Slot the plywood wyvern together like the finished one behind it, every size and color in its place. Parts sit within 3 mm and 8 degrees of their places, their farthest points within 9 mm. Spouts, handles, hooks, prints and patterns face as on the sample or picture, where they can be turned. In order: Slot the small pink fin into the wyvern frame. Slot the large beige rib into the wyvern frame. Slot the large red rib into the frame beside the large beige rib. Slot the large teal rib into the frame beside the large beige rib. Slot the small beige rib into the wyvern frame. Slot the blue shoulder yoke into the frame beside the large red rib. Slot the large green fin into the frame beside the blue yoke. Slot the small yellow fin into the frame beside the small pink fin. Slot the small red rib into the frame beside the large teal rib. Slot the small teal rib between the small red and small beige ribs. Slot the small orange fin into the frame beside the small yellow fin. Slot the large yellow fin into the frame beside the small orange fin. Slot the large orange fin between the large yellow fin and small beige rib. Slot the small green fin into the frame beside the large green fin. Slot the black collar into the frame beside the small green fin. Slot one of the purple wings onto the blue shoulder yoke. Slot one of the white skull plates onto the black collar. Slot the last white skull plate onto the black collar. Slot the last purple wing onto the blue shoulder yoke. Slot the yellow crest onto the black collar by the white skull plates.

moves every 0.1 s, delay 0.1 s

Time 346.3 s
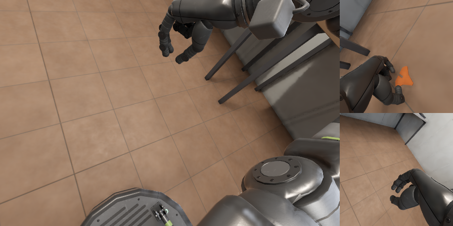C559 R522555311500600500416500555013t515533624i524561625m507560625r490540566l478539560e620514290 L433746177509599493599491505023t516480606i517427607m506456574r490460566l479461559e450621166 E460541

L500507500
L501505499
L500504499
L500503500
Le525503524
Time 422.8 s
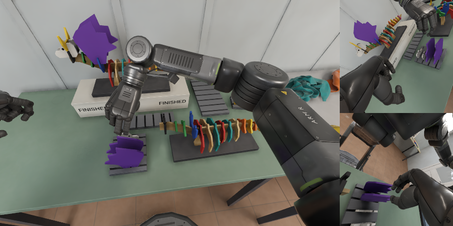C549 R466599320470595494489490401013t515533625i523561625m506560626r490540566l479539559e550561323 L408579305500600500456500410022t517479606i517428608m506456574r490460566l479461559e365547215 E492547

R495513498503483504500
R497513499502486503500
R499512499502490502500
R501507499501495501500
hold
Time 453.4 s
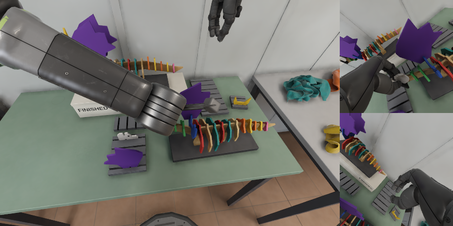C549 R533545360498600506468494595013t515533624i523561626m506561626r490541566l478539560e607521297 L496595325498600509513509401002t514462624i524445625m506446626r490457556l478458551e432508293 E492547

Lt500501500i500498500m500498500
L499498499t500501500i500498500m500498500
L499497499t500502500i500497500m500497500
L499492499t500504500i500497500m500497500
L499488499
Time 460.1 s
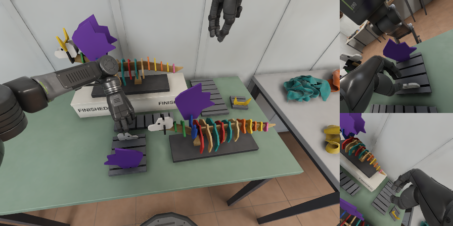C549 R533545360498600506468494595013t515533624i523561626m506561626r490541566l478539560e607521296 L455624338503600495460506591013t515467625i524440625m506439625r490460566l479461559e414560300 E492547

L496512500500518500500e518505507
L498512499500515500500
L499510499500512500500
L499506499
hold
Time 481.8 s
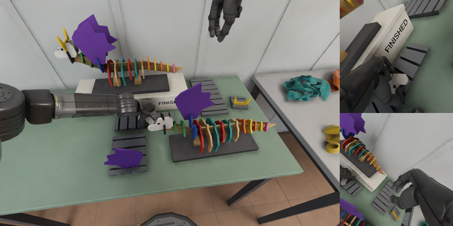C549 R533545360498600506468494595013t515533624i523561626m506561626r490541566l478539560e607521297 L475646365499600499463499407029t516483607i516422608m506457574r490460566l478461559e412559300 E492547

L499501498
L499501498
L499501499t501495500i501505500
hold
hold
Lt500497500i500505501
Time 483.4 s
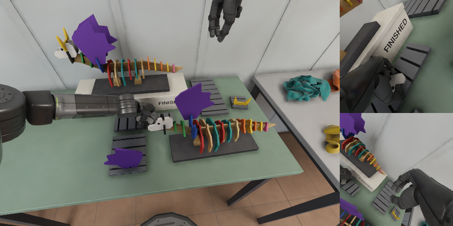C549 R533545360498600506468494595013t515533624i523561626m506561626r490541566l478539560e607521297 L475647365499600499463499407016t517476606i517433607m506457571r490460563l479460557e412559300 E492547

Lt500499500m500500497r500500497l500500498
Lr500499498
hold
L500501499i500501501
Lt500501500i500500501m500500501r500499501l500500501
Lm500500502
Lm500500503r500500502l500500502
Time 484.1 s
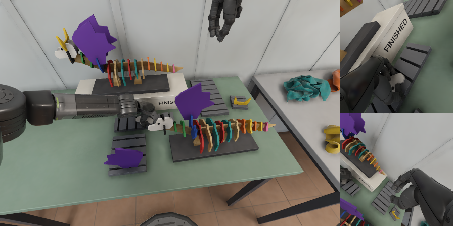C549 R533545360498600506468494595013t515533624i523561626m506561626r490541566l478539560e607521297 L475647365500600500463499407016t517475606i518434607m506457568r490459561l479460555e413560300 E492547

hold
Lm500500502r500501502l500500502
Lt500499500
Lt500497499i500502500m500500499r499500500l501500500
Lt500496499i500503499m500500497r500500497l501499498
L499500499t500495499i500504499
Lt500496499m500500497l500500498
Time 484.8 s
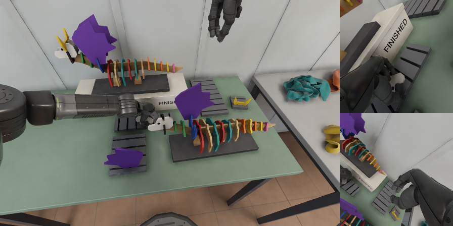C549 R533545360498600506468494595013t515533624i523561626m506561626r490541566l478539560e607521297 L475647365500600500463499407014t517474606i517434607m506457569r490460561l479459556e413560300 E492547

Lm500500497r500500497l500500498
Li501505499m500500497l500500498
hold
Lm500499497r499499498l500499498
hold
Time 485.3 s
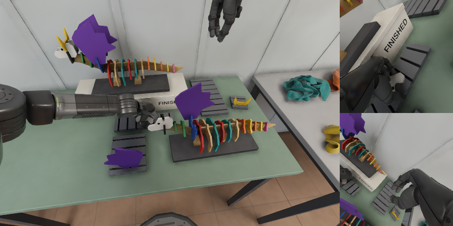C549 R533545360498600506468494595013t515533624i523561626m506561626r490541566l478539560e607521297 L475647365500600500463499407014t518474606i518434607m506456565r490460558l479459553e413559300 E492547

L499501498
Lm500499499r500499499l500500499
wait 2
L499500499r500498499
L498499499
L498497499
L498495498
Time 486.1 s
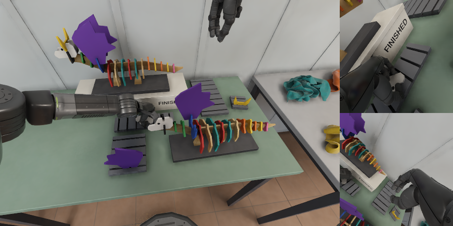C549 R533545360498600506468494595013t515533624i523561626m506561626r490541566l478539560e607521297 L475647365499600499463499407015t518474606i518433608m506455563r490457556l478459551e412559300 E492547

L498493498t499499499i500504499m500500501r500500501
L497492498i500502499m500501502r500501502l501500501
L497491498m500501503r500502503l501501502
L498492499m500501503l501501503
L498494499m500500503r500501502
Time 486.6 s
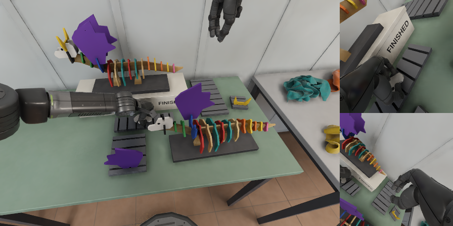C549 R533545360498600506468494595013t515533624i523561626m506561626r490541566l478539560e607521297 L474643365500600499463499407014t517473606i517434608m506456565r490458558l479459553e411557299 E492547

L499497499
hold
hold
L498496499
L496493498
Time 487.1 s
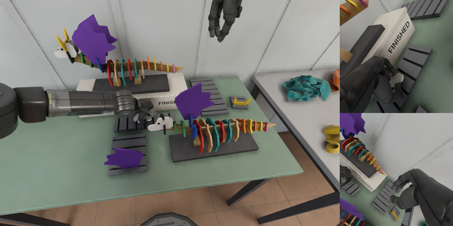C549 R533545360498600506468494595013t515533624i523561626m506561626r490541566l478539560e607521296 L474643365499600499463499407014t517473606i517434608m506456567r490459560l479460554e410556299 E492547

L495491498t500498500i501504499
L495490498
L495489498m500500499l500500499
L495490498
L495491498r500500499
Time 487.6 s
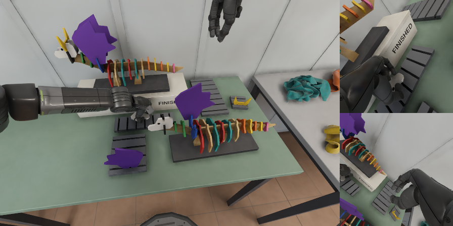C549 R533545360498600506468494595013t515533624i523561626m506561626r490541566l478539560e607521297 L472638364499600499463499407014t517474607i518435608m506456567r490459560l479460554e407553298 E492547

L495490498i500504498m500500499
L495489498t500497498r500499499
L495490498e497490498
L495491498
L496491498m500500499l500499499
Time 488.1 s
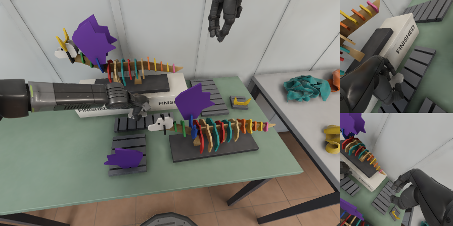C549 R533545360498600506468494595013t515533624i523561626m506561626r490541566l478539560e607521297 L469634364499600499463499407014t517473607i517434608m506456566r490458559l479460553e405549296 E492547

Li501505498r499500499
hold
L499499499m500500499
hold
Lr500499499
L499497499500502502500l500500499
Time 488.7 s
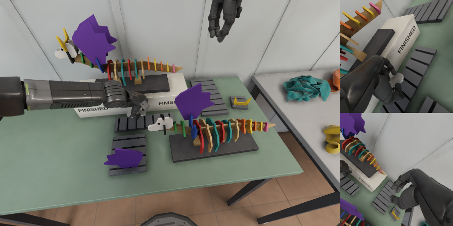C549 R533545360498600506468494595013t515533624i523561626m506561626r490541566l478539560e607521297 L469632363499600499463499407014t517473607i518434608m506456564r489458558l478459552e405549296 E492547

L500493499501506504500m500500499
L501488498501510507500t500497499r500500499
L502484497501513509500i501506498m500499499
L502483495500515510500
L501483494500515511500
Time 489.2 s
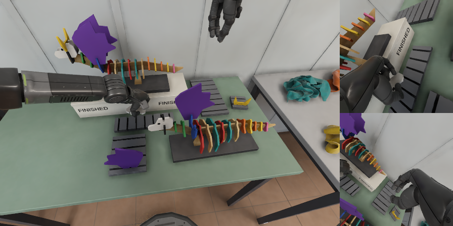C549 R533545360498600506468494595013t515533624i523561626m506561626r490541566l478539560e607521297 L469627363486599502447494416014t517473607i518435608m506455563r490457556l478459551e407542297 E492547

L501483494501515511500
L501483494501516511500e507483500
L501483493500516510500e508482500
L501483492500515510500e506484499
L501483492501515510500
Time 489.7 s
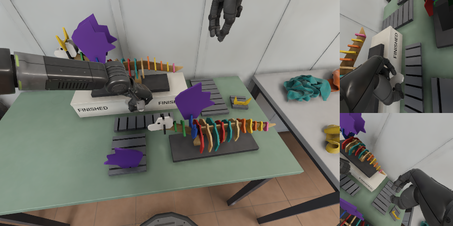C549 R533545360498600506468494595013t515533624i523561626m506561626r490541566l478539560e607521296 L469618360469595509427482433014t517474607i518435608m506455563r490457556l478459551e410533296 E492547

L501485491501515511500
L501484491501516511500
L501484491501516511500
L501485490501515511500
L500485490500515510500
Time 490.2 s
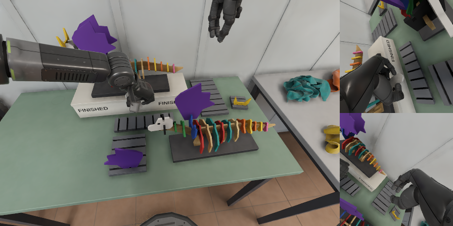C549 R533545360498600506468494595013t515533624i523561626m506561626r490541566l478539560e607521297 L469610356455586522417467456014t517474607i518435608m506455563r490457556l478459551e412527296 E492547

L500485490500515510500
L500484491501515511500e506484496
R496496498499500500500 L501485490501515511500
R491491497498498499500 L500485490501515511500
R478490496496496498500 L500485490500516511500
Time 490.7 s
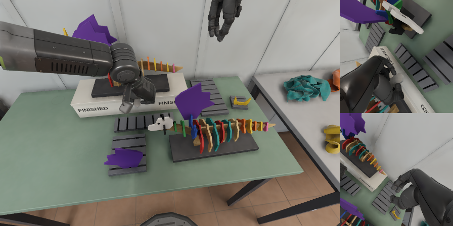C549 R531543360498600504467496594013t515533624i523561626m506561626r490541566l478539560e606520297 L469602352447576536415451479014t517474607i518435608m506455563r490457556l478459551e415520294 E492547

R461495494494494497500 L499485490500515510500
R448502493492493495500e459485521 L499485490501515510500
R443505492492492495500e453485521 L499485490501515510500
R443506491491492495500e450489519 L499485490500515511500
R443507490491492495500e446494519 L500485489500516511500t500496498r500499499
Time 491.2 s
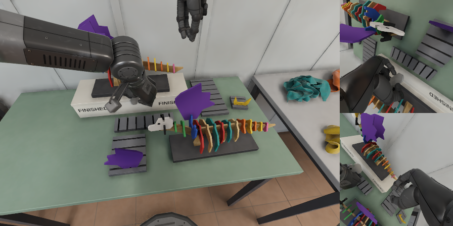C549 R507544356507599490456512589013t515533624i523561626m506561626r490541566l478539560e585513307 L470594348446566552424435502014t517474607i518435608m506455563r490457556l478459551e417514291 E492547

R444507490491492496500e446497516 L500485489501516511500
R443507490491492496500e442499513 L499484490501515511500
R445510491492492496500e441503511 L499485490501515511500
R448514492492493495500e443507507 L499485490501515510500
R459519493493494496500 L500485490500515510500
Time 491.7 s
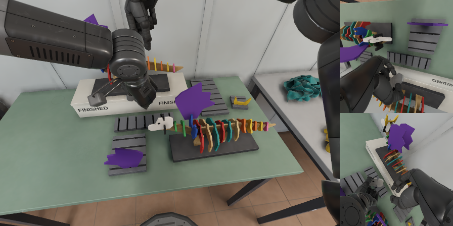C549 R479550351518595476445530578013t515533624i523561626m506561626r490541566l478539560e554513313 L470586344451554568441422520014t517474607i518435608m506455563r490457556l478459551e418508288 E492547

R472527495494494497500 L500486489500515511500
R486529497496496498500 L501490489501513510500
R496525499 L501497492501511508500
R501516499 L501501495500507505500
R502507499500500501500
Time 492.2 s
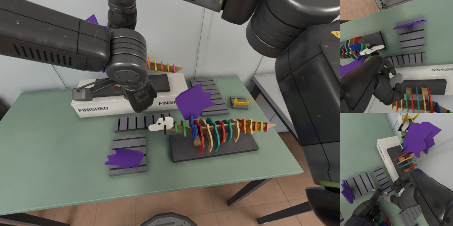C549 R471563350523593471442537573013t515533624i523561626m506561626r490541566l478539560e546521316 L470583340459547578459414531014t517474607i518435608m506455563r490457556l478459551e418505286 E492547

hold
hold
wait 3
L502499499
Le503497499
hold
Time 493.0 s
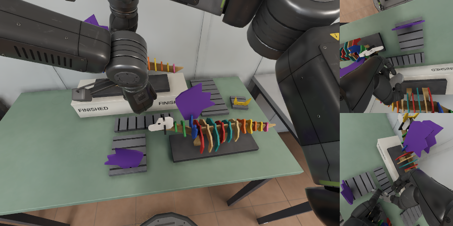C549 R471563350522593471442537573013t515533624i523561626m506561626r490541566l478539560e547521316 L470583340459547578460414531014t517474607i518435608m506455563r490457556l478459551e419504286 E492547

hold
hold
R502507495503501497500
R503515491505502495500
R504519490504502495500e504498499
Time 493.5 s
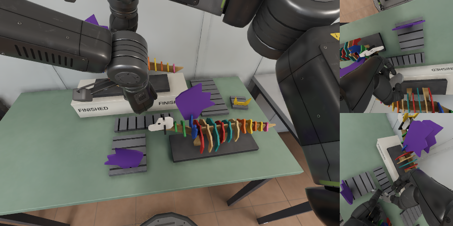C549 R471565349525593473444536574013t515533624i523561626m506561626r490541566l478539560e547521316 L470583340459547578460414531014t517474607i518435608m506455563r490457556l478459551e419504286 E492547

R506519492503501497500
R506516494
R505513496
R503506498
R501502498
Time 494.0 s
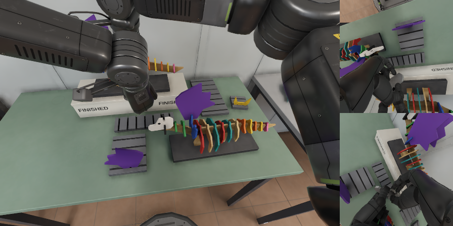C549 R474574346528593476446535576013t515533624i523561626m506561626r490541566l478539560e550522317 L470583340459547578460414531014t517474607i518435608m506455563r490457556l478459551e419504286 E492547

L500499499
hold
Rt500503500i500495500m500497500
Rt500505500i500493500m500494500
Rt500505500i500493499
Rt500505500i500493499m500494500
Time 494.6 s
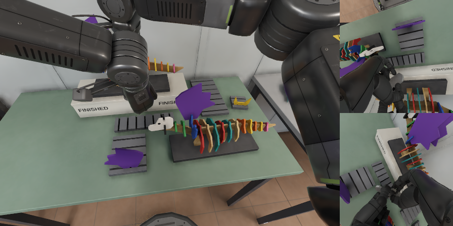C549 R474574346528593476446536576006t515536625i523556626m506557626r490541566l478539560e550522317 L470583340459547578460414531014t517473607i518435608m506455563r490457556l478459551e419504286 E492547

Rt500500499i500497499m500494500
Rt501509497i499494498m500496498r500500499l500500499
Rt502519493i498491496m499493495r500500497l501500497
Rt503527489i497488495m499492494
Rt503525489m499491494r500500497
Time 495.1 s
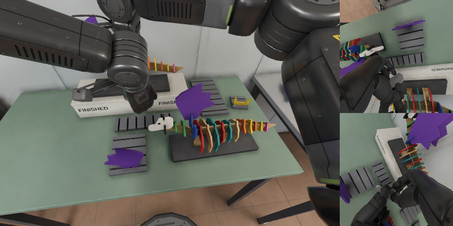C549 R474574346528593476446536576001t515538624i524554626m506554625r490541564l479539558e550522317 L470583340459547578460414531014t517473607i518435608m506455563r490457556l478459551e419504286 E492547

Ri497487495m499489495r500500497l501501497
Rt503523490m499489494
Ri497486494r500500497
Rr500500497l500500498
hold
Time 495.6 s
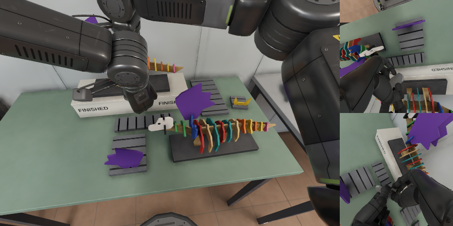C549 R474574346528593476446535576000t515539624i525554626m505554625r490541560l479540554e550522317 L470583340459547578460414531014t518473607i518435608m506455563r490457556l478459551e419504286 E492547

Rr500501497l500500498 Lt500498499i500503499
Lt500500501i500501500
Lt500501500i500499500
Rr499501499l500501499 Lt500502500i500498500
Lt500503500i500497500
Lt500504500i500496500
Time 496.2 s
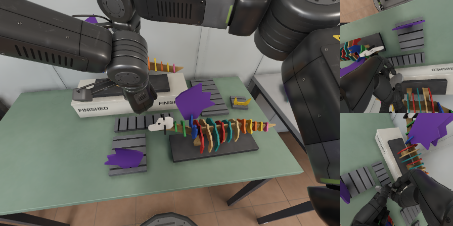C549 R474574346528593476446535576000t515539624i525554626m505554625r490542557l479540552e550522317 L470583340459547578460414531016t518475607i517433608m506455563r490457556l478459551e419504286 E492547

Lt499506500i499493499m500501504r500502503l500500502
Rr500501499l500501499 Lt499504499m500500506r500501503l501503503
Lm500500506r500502507l501502505
Lm500500506r500501504l501501502
Lm500501505l501500502
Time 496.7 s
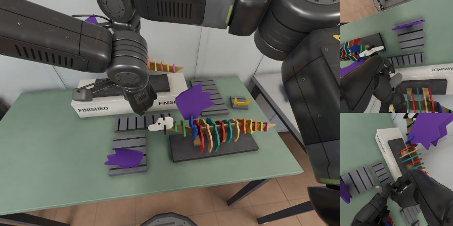C549 R474574346528593476446536576000t515539624i525553626m505554625r490543556l478542551e550522317 L470583340459547578460414531025t517480606i517426607m506455569r490459561l478461555e419504286 E492547

Lm500501504r500500502l500500502
hold
Ri495486494 L501498498r500500502l500500502
L503496495r500500502l501500502
L504494491
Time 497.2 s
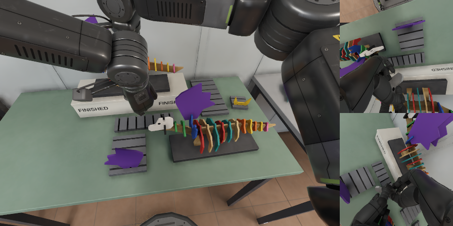C549 R474574346528593476446536576000t515539624i523554626m505554625r490543556l478542551e550522317 L471582339459547578460414531025t517480606i516426607m506456574r490459564l478461558e419504285 E492547

L506492487
L508491484r500501501l500500501
L509490483
L509490484
L509489483
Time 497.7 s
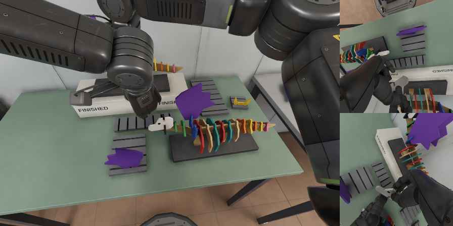C549 R474574346528593476446536576000t515539624i523554626m505554625r490543556l478542551e550522317 L474578332459547578460414531025t517480606i516426607m506456574r490460566l478461560e421500283 E492547

L510488481
L508488483500498498500e503490491
L504487490500493494500
L500488494499488491500
L497488494498485489500
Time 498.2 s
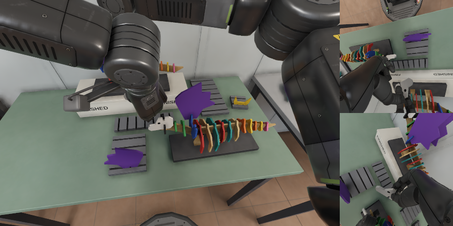C549 R474574346528593476446535576000t515539624i523554626m505554625r490543556l478542551e550522317 L477572326456551574451417527025t517480606i516426607m506456574r490460566l478461560e421496279 E492547

Rt502523490m501490495 L496490492498484488500
L495491490498484488500
L495493488498485488500
L494494488499485488500e484498489
L494495489499485488500e484498489
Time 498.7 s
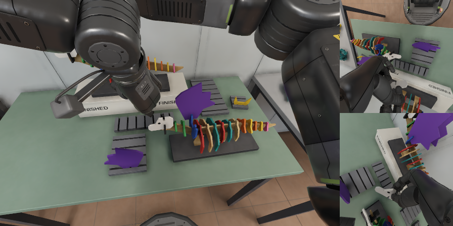C549 R474574346528593476446536576000t514539624i523554626m507554625r490543556l478542551e550522317 L474569320450563559428432512025t517480606i516426607m506456574r490460566l478461560e413496275 E492547

L494496489498484488500e483500489
L493497489498485488500e483503489
L492498490498485488500e481503488
L491498491498485488500
L490499491498485488500
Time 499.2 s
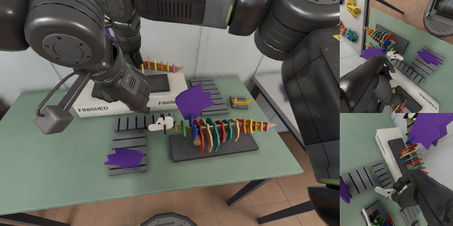C549 R474574346528593476446535576000t514539624i523553626m507555625r490543556l478542551e550522317 L470568314451576543414450492025t517480606i516426607m506456574r490460566l478461560e404497269 E492547

L488499493498484488500
L488499495499484489500
L487500498499485489500
L487500501498485488500
R503496498501502501500 L487500504498485488500e481511487
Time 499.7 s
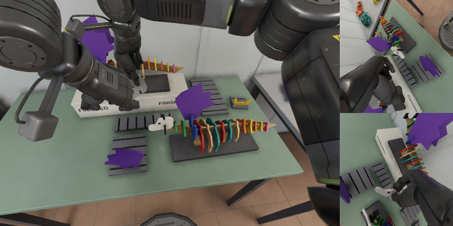C549 R474574346528593476446536576000t514539624i523553626m507555625r490543556l478542551e550522317 L463569312459587527411469468025t517480606i516426607m506456574r490460566l478461560e392502262 E492547

R506492496503504502500 L487501505498485488500e483510487
R513490491506507504500 L489501506499485489500
R523494485509510505500t504523490 L489501507499485489500
R529500481510512506500 L490501508498485488500
R529503480510513507500e537488490 L490501509498485488500
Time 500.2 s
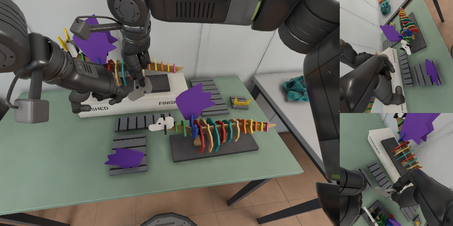C549 R482572341518597484456522587000t514539624i523554626m507554625r490543556l478542551e563517315 L457570316474595515418486444025t517480606i516426607m506456574r490460566l478461560e384509256 E492547

R528507481510513507500 L489502509498484488500
R527510481510513507500 L489502509499484488500
R524515482510513507500 L490503509499485488500
R520519485510513507500 L490504508498485489500e491509492
R515522489508511506500 L491506508498485489500e493508493
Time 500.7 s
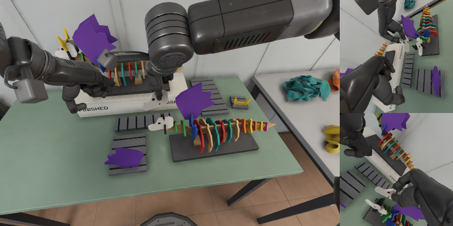C549 R494579333503600501476500597000t514539624i523554626m507554625r490543556l478542551e577515312 L452572321493599507436500424025t517480606i516426607m506456574r490460566l478461560e378515252 E492547

R508520494506508504500 L493507506499486490500e492511494
R503513498503505502500 L496506503499490492500e493512497
R501505499 L499502501e496507499
hold
R501500499
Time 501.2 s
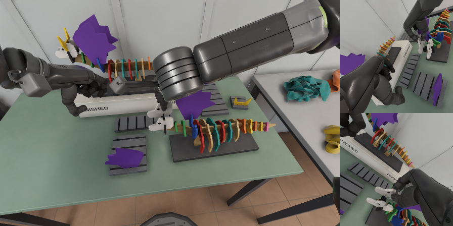C549 R496586332499600506484494599000t514539624i523554626m507554625r490543556l478542551e576517313 L450575322503600505448506415025t517480606i516426607m506456574r490460566l478461560e375519250 E492547

hold
Rt505523490i498487494
hold
R501500499501501501500
R501502499502504502500
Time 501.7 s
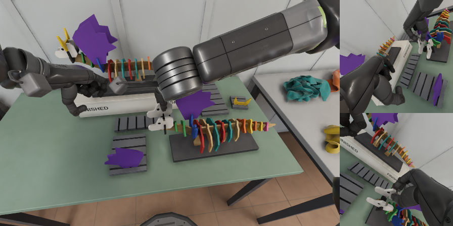C549 R496586332499600506484494599000t515539624i524553625m507555625r490543556l478542551e576517313 L450575322503600505448506415025t517480606i516426607m506456574r490460566l478461560e375519250 E492547

R501504499502505502500
R501505499
R501505500
R501505500
R501505499
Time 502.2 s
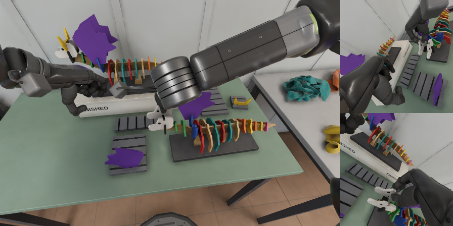C549 R495588332497600508489492599000t515539624i524553625m507554625r490543556l478542551e575518314 L450575322503600505448506415025t517480606i516426607m506456574r490460566l478461560e375519250 E492547

R502506499
R502507499
R501508499
R501508499
R502509500498500499500
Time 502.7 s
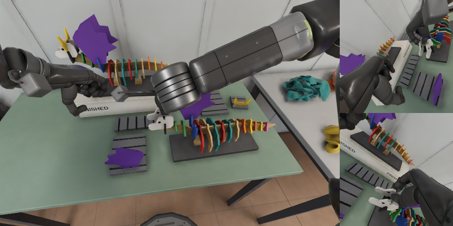C549 R495591332497600509489491599000t515539624i524553625m507555625r490543556l478542551e574520315 L450575322503600505448506415025t517480606i516426607m506456574r490460566l478461560e375519251 E492547

R502508500
Re499501501
L501499500
hold
Rt506523490i497487495m498488494
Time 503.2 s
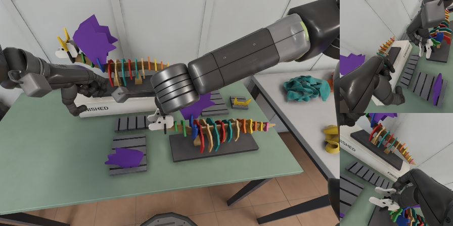C549 R495592332498600507489492599000t515539624i524553625m507555625r490543556l478542551e574520315 L450575322503600505448506415025t517480606i516426607m506456574r490460566l478461560e375519251 E492547

Rt504518493i498490496m498491495
R502501499t501506498i499497499m499497499
R502499499t499500500i499500500m501500500
R502498499t500499500i499501500m501501500
Rt500498500i500502500m501502500
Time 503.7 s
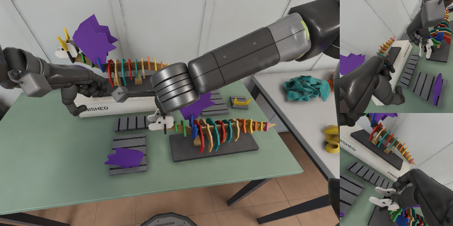C549 R495591332498600507489493599004t515537624i524555626m507556626r490543556l478542551e574520315 L450575322503600505448506415025t517480606i516426607m506456574r490460566l478461560e375519250 E492547

R501498500t500498499i500502499m500502499
R501496500t500496499i500504499m500504499
R500490499500499500500t500497500m500503500
R500485499500498500500i500504500r500499502l500499501
R500483502500498500500m499501501r500498506l501498505
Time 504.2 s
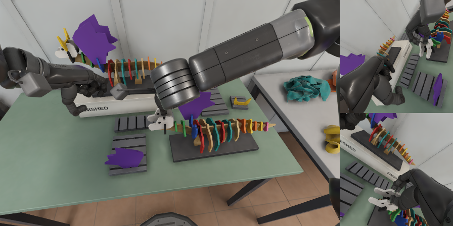C549 R495588332498600507487493599012t515533624i524559625m508560625r490543556l478542551e575518314 L450575322503600505448506415025t517480606i516426607m506456574r490460566l478461560e375519250 E492547

R500485505499498499500r500499505l500498504e504491495
R500490507499497499500m499500500r500499503l501499506
R499496509r500498504
R500502506500499500500l501499504
R501504502l500500502
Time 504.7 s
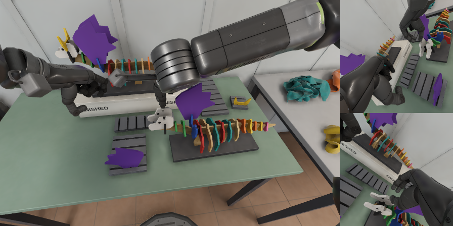C549 R494585336499600506484494599013t515533624i524561625m506560625r490539563l479539558e576517313 L450575322503600505448506415025t517480606i516426607m506456574r490460566l478461560e375519250 E492547

R501504498r500500502
R501504497l500500501
R501505498r500501501
R501506499t501498501r500501501
R502506499t501496502
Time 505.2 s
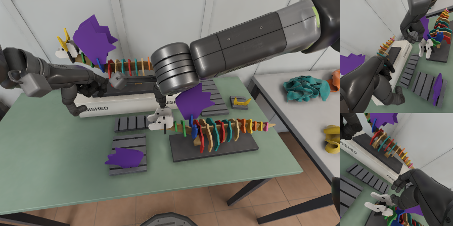C549 R494586335499600506484494598009t514537623i524561625m506560625r490540565l478539560e576518314 L450575323503600505448506415025t517480606i516426607m506456574r490460566l478461560e375519251 E492547

R502505500t501495502
Rt501494502
Rt502494502
Rt502494502
R501505499t502494502
